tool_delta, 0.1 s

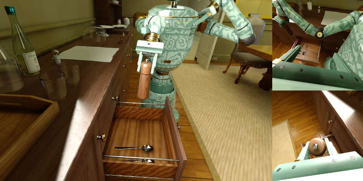R 50 216 558, -16 80 -57, -97 -1 26, 47. L 347 55 948, -77 63 -12, -3 15 99, 110. Camera 833, 2 49 87, 100 -4 0

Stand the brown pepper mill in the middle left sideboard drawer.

R478454525497501504490 L500500500
